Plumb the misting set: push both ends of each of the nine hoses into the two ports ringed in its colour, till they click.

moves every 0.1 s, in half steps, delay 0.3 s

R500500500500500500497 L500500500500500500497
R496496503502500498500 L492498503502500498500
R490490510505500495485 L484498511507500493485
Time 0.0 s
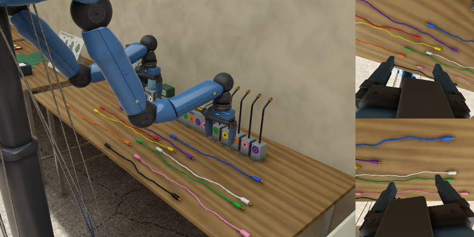C525 R543659550500600500578500437094e472616517 L471641624500600500578500437094e402608591

R476482523511500492500 L462496523512500490500
R462470537518500487486 L436490538518500487488
R452462547523500482500 L422488549521500484500
R450458550525500479489 L416488552525500481489
R450458550527500479500 L416488552525500479500
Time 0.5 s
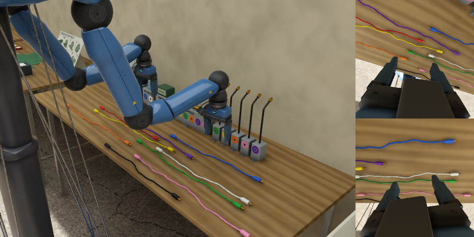C525 R539656555507599508578500437067e466619515 L463640629508599509578500437067e393613589

R452460549527500479488 L418488552525500481488
R452460549525500481500 L420488551525500481500
R454460549525500481489 L420488551525500481489
R454460549525500481500 L420488551525500481500
R452458549525498481495 L420488549525498481495
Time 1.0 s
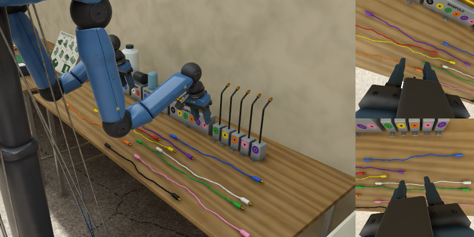C525 R525644569526591531578500437044e450622508 L440637643526591531578500437044e370621580

R459464542521498484500 L432488541521498484500
R471474530516500487500 L450490529516500487500
R486486515509500492500 L473496517509500494500
R497496507 L491500508
hold
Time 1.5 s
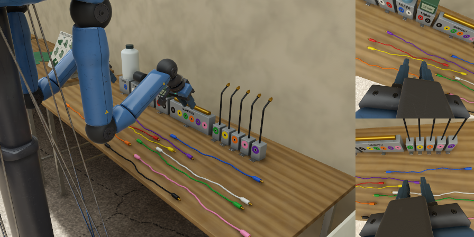C525 R513634580540578549578500437028e440623500 L420634655540578549578500437028e356623567

L502500500500500500500
hold
hold
hold
B500501500
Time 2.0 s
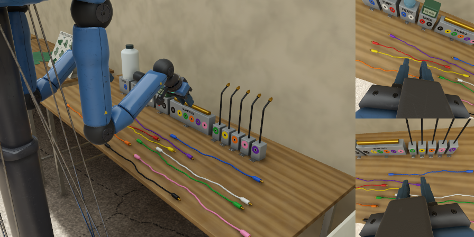C525 R513634581540577550578500438028e439623499 L419634656540577550578500437028e356623566

B503507497
R500500500 B509518492
B515530486
B519540482
B523547479
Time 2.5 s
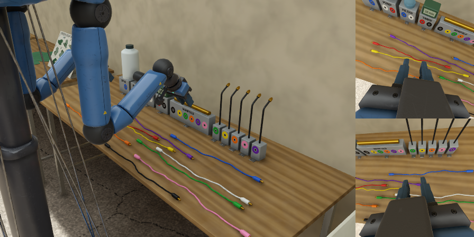C525 R512633582540577550577500437028e437623502 L419633658540577550577501436028e354623570

B526552477
B527555475
B527555474
B526551476
B523546479
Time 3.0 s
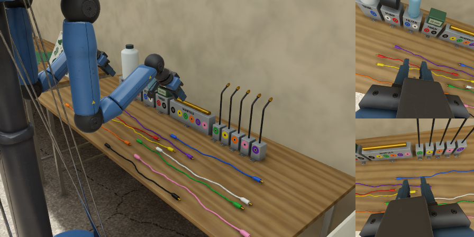C525 R504633600545577546572500430028e423623525 L418634683545577546572500430028e347623600

B519539482
B515530485
B510520491
B504508496
hold
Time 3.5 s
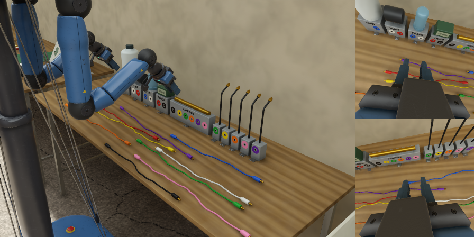C525 R499633616548577542566499425028e413623547 L420634707548577542566500425028e342623627

hold
hold
hold
hold
B500500500
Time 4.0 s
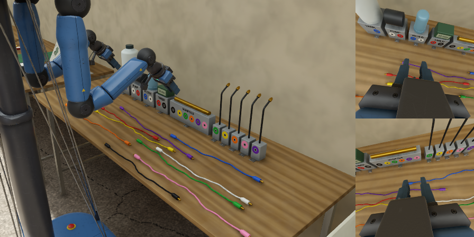C525 R500634615548577542566500425028e412623548 L421633705548577542565500424028e342623629

R500508502e500508500 L500508502e500508500
R501524496e500524500 L501522496e500524500
R501538494e500538500 L501536494e500538500
R500548498e498542498 L500546498e498542498
R500550502e495540497 L498552502e497540496
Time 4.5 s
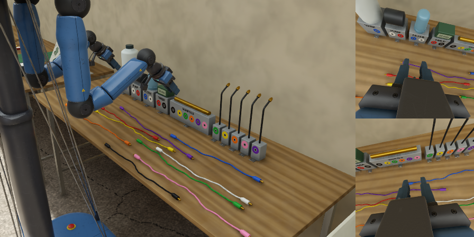C525 R499637615548577542566500425028e412625548 L420637706548577542565500424028e342625629

R499542504e498540498 L498546502e498540498
R498540502e500540500 L500540502e500540500
R500536498e500540500 L500536500e502540502
R501526496e505540503 L500524498e505540505
R500510498e505524503 L500510498e505524503
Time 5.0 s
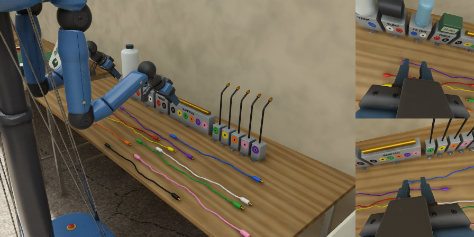C525 R499649616548577542566500425028e412636548 L420649706548577542565500424028e341636629

hold
hold
L500500500
hold
R502502500500502500500 L500500500500498500500
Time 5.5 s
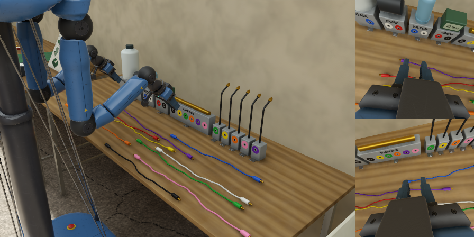C525 R499652615548577542566500425028e412641548 L420652706548577542565500424028e342641629

R505506495498508502500 L501506504498494502500
R506512491498516502500 L499512506498486502500
R510518486497526505500 L498518511496476503500
R513524481497532505500 L496524513495470505500
R514526479497536507500 L499526514495470505500
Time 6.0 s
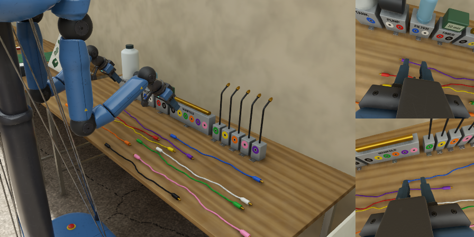C525 R500654614551578537559500419028e412641548 L420654707544578545571500430028e342641630

R514528477495536507500 L499528514495468505500
R514526479497536507500 L499526514492468503500
R513526479497536507500 L499526514492468503500
R513526479497536507500 L497526515494468503500
R513526479499536508500 L496526513494468503500
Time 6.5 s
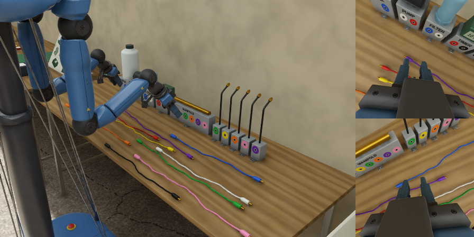C525 R504662608555582516528500404028e415641550 L420662711526582550589500454028e346641633

R511526480499536508500 L496526513492468503500
R511526480499538508500 L498526513492468501500
R511526480499538508500 L500526510492468501500
R511526480501536508500 L498526511492468501500
R511526480501536508500 L498524513492468501500
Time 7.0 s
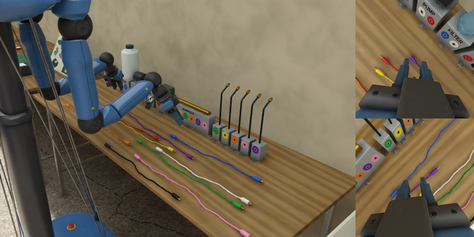C525 R507668603551586498496500400028e419641554 L419668715510586551598500481028e353641638

R511526482501536506500 L498524511492468499500
R509526480501536506500 L498524511494468499500
R509526482503536508500 L498526511494468499500
R509526482503536508500 L500526510492468499500
R509524482503536508500 L502526510491468498500
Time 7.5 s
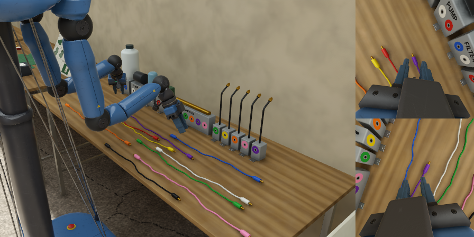C525 R511677597541589481459500409028e425641558 L419676718493589544599500515028e360640644

R509526482505536507500 L502526510493468497500
R509526484505536505500 L500524510493470497500
R509524482505536505500 L500524510493470497500
R507522484505532503500 L499524508493470497500
R506518489505526503500 L499518506495476497500
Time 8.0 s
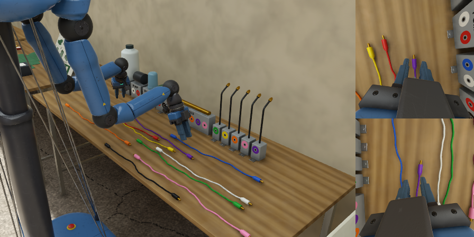C525 R513684592527593473430500429028e432639562 L419684721483593534590500544028e367637650

R505512493502518502500 L501510504497484496500
R501506496502508502500 L500506502
L500502500500498500500
R500498500500500500500
L500498500
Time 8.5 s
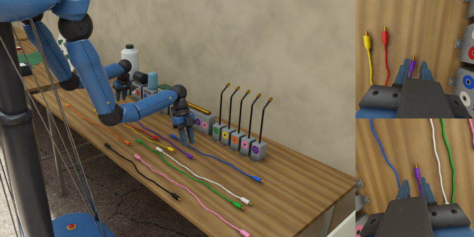C525 R515688590519594472418500443028e436638564 L419688722480594528581500558028e370635654

R500502498 L500502498
R502516489 L504514491
R503530483 L509530484
R503540481 L511540482500502500500
R503544483 L509544484
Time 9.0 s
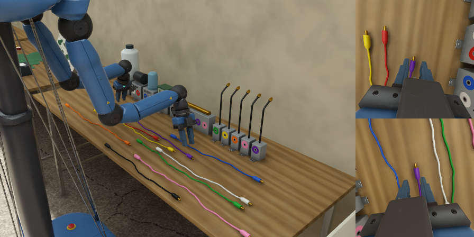C525 R515690589519594472418500443028e436638563 L420690721480594528581500559028e370635653

R502538489500500498500 L504538491
R499528496 L502528498
R500514500 L500514500
hold
R500498500
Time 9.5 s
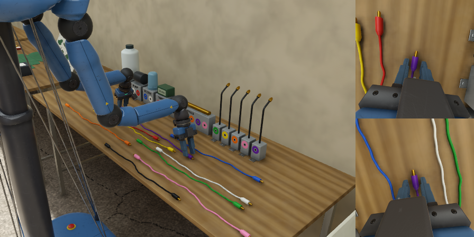C525 R515700586520594472418500443028e435639562 L421700718480594528582500558028e371635652

R500500498500500500472 L500498500500500500472
R500500500
L500500500
hold
hold
hold
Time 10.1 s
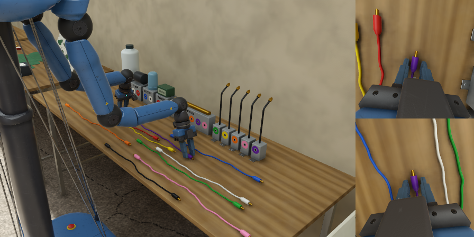C525 R516700586520594472418500443028e435639562 L421700718480594528582500558028e371635653

hold
hold
R498478500500494500500 L500478500500506500500
R498454502498486498500 L502454498500512500500
R499426504498480498500 L504426497502518502500
R497404505496474499500 L504404497505524503500
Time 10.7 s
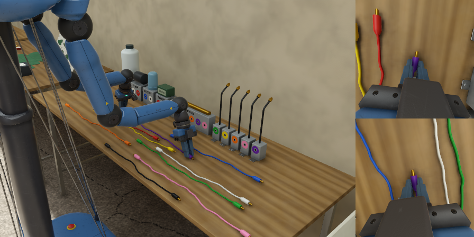C525 R516698586521594472419500441014e434639562 L421698718481594528583500556013e370636652

R497394505495472497500 L506394497505526503500
R499398506495472497500 L506398497504524501500
R499420506498478498500 L506420497502520502500
R499444504498484498500 L504446497502514502500
R500472502 L502472500
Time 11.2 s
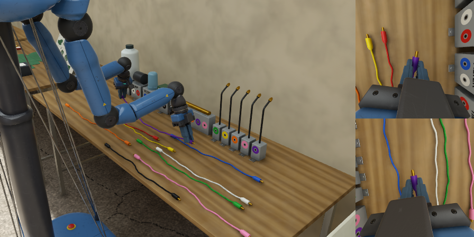C525 R515676587529592475434500425014e432639561 L423676718486593535592500539013e369637650

R500492500 L500490502
hold
hold
hold
hold
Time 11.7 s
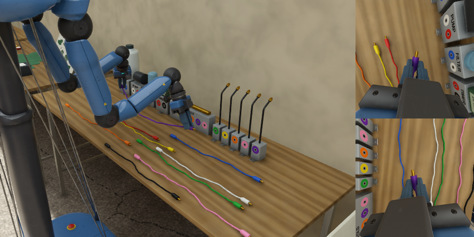C525 R515666588532592477441500419014e433639562 L423665717488592537595500532013e369636650

B500496500
B500488500
R502500498 B500479500
B499472499
B499465499
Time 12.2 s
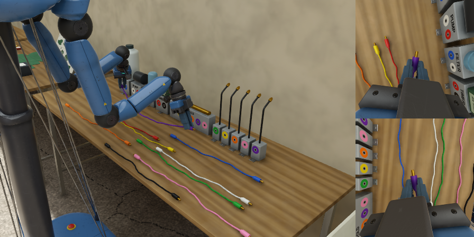C525 R516665587532592476441500419014e434639560 L424666716488592537595499532013e371636649

B499458499
B500452499
B499449499
B499446499
B499443499
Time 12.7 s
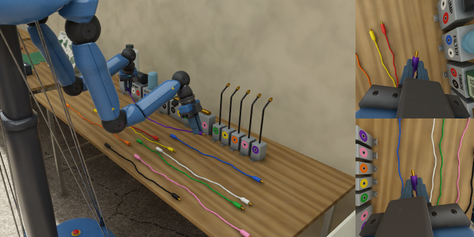C525 R527666572532592476441500419014e447639544 L436666702488592537595499531013e384636633

B499442499
B499442498
B499443498
B499445499
B499449499
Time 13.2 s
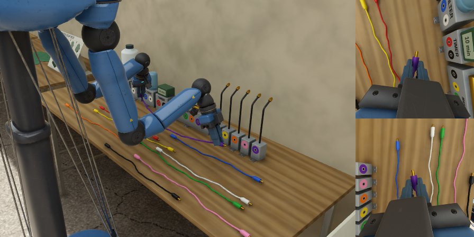C525 R550666545532592476440500420014e467639519 L459665675488592537595500531013e405636608

B499454499
B500460499
B500466499
B500473499
B499481500
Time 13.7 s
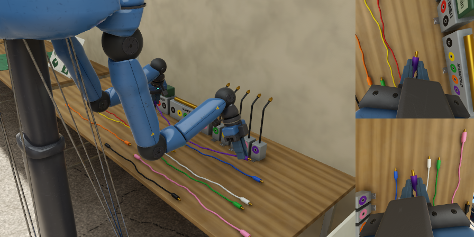C525 R566666524531592476440500420014e485639498 L476665655488592537595500531013e422636587

B499489500
hold
hold
hold
hold
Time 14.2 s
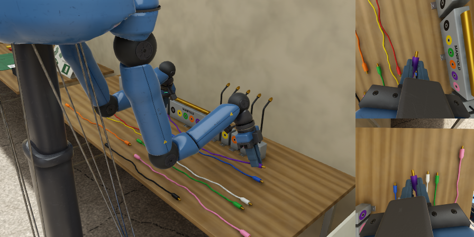C525 R573666515531592476440500420014e490639490 L484665646488592537595500530013e428636580

hold
hold
hold
hold
L498500500
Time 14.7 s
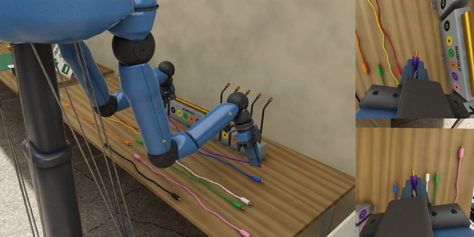C525 R573666516532592476440500420014e490639491 L483666647489592537595500530013e428636580

hold
R499498504500498500500 L502498500500502500500
R496494513500492500500 L509492494500506500500
R493488528500484500500 L518486487502512500500
R488480545500476498500 L529480480502518502500
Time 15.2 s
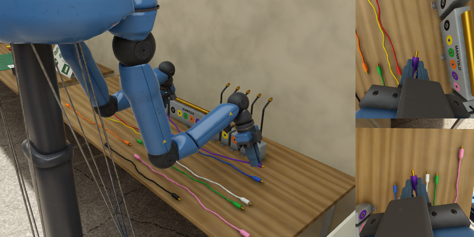C525 R573666516532592476440500420014e490639491 L483666647489592537595500530013e428636580

R484474558500468498500 L536476477502524502500
R483472564500466498500 L540474474502526500500
R484472566500464498500 L540474474502528500500
R483474564500464498500 L542474474502528500500
R483474564500466498500 L540474472502526500500
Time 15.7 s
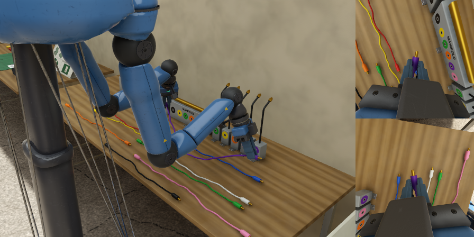C525 R569660529538591484462500408014e490639493 L491660641495591541599500512013e431636579

R485474564500466498500 L540474474502526500500
R487480561500464500500 L539480479502528500500
R492490558502464500500 L536490483500530500500
R498500555502464500500 L531500490498530500500
R505510550500466502500 L526510499498530500500
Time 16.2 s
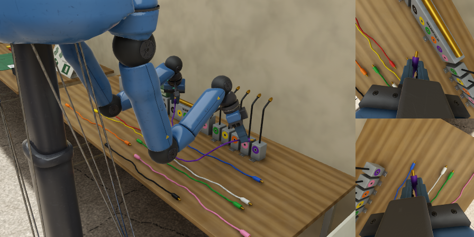C525 R565653547543590497495499400014e491638498 L503653634506590542599500485013e434635578

R513520547501466504500 L523520506498532500500
R520532541499466504500 L520532511496534501500
R523540536499464504500 L517540515494534501500
R525544536499464506500 L515544518494534503500
R527548536499466506500 L518550521496534503500
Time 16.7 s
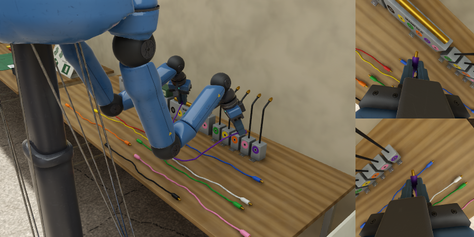C525 R567657559540591510525500403014e494637501 L510656634517591538591500459013e434635579

R527562536499468504500 L522562522496534503500
R529574537498470502500 L525574526496530503500
R528584533498474502500 L525582526496524503500
R523582528498482502500 L525582524498518502500
R518566519500490500500 L519566517498512500500
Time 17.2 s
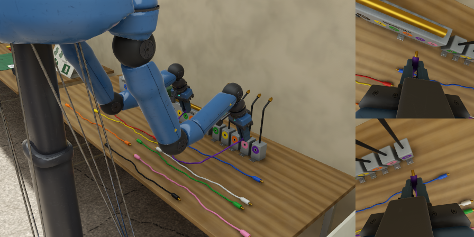C525 R574672570530593520555500416014e500634505 L515672640524593527573500432013e435633583

R510542508500496500500 L510542510
R504518501 L503518504
hold
R498498498
hold
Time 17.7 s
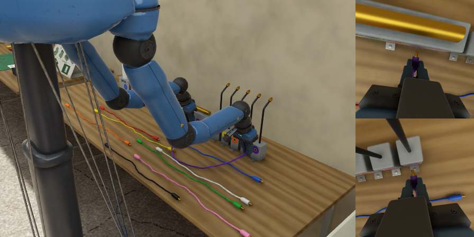C525 R579689576526594522565500424014e504631509 L520689645526594521565500424013e439631587

R500500500
R504500501 L502500502
R511500506 L511500506502500500500
R518500511 L519500513
R521500514 L521498516
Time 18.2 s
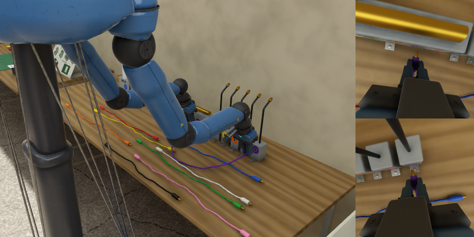C525 R579689576526594522564500424014e505631509 L520689645526594522565500424013e439631587

R521500516502498498500 L520498519
R524496520 L526496522504500497500
R529496525503500495500 L533496524505500495500
R536494532 L540494531505502493500
R539494534507500493500 L541494533504502491500
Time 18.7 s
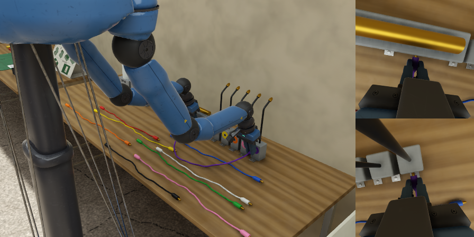C525 R583690578526594522565500424014e509627513 L524689648525594522565500424013e444627590

R536494530 L540494531
hold
L540494531508500490500
hold
hold
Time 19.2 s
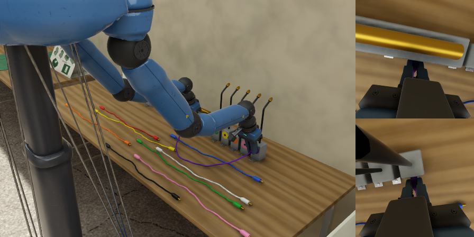C525 R584689579526594522565500424014e512625515 L525689649525595521565500424013e447624593

R527496524507500493500 L531494523506500491500
R517496515505500495500 L519496513
R505498505 L509496504505500493500
R498498498504500497500 L500498498501502496500
R498500498 L499498496
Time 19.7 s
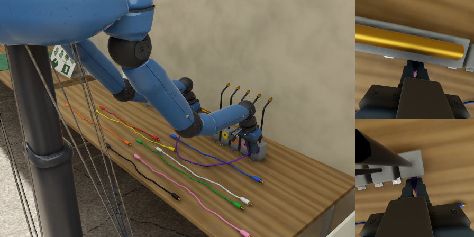C525 R584689579525594522565500424014e511626514 L525689649525594522565501424013e446626592

L500498498502500498500
hold
R498500500500500500500
R498500498500500500514 L499498496500500500514
hold
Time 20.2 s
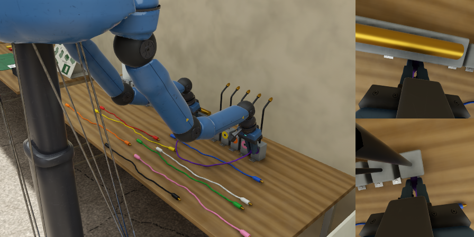C525 R584689579527594523565500424014e509628512 L525689649526594523565500424013e444627590

hold
hold
hold
hold
hold
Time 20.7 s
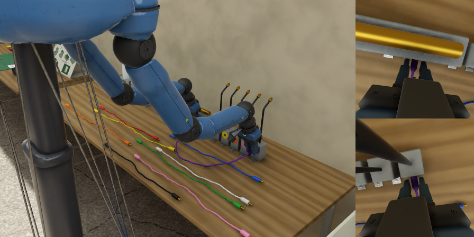C525 R584690579527594523565500424028e509628512 L525689648526594523565500424027e444627590

hold
hold
hold
hold
hold
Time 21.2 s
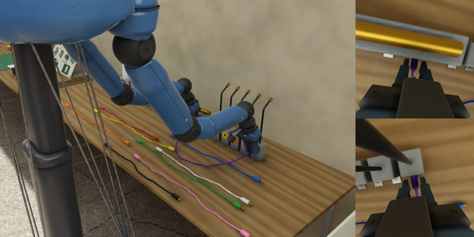C525 R584690579527594523565500424028e509628512 L525689648526594523565500424027e444627590

R495480495 L495480497
R488462488500502500500 L488462488
R480450469500510500500 L476450470500492500500
R473448450500520498500 L467448455502480500500
R472462438502528498500 L466462445502472498500
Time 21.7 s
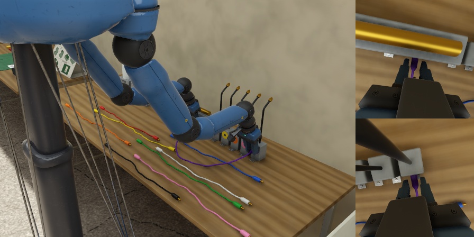C525 R583685578527594523564500423028e507629511 L524685647526594523565500424027e442629589

R476482433502532498500 L467482441502468498500
R480490433500536498500 L467492441502468500500
R480492435500536498500 L469494443502468500500
R480492435502536498500 L469494443502466500500
R478492433502536498500 L467492441502466500500
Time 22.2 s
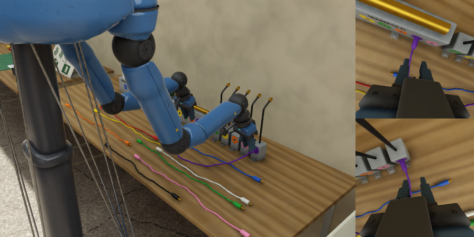C525 R576677561534593516542500409028e497636501 L515677633521593530582500443027e433635578

R477492431500534498500 L465490441502466500500
R478492433500534498500 L467490441504466499500
R478492435500536498500 L467492441504468499500
R478492433500536498500 L467494441502468500500
R478490433498536498500 L467492441502466500500
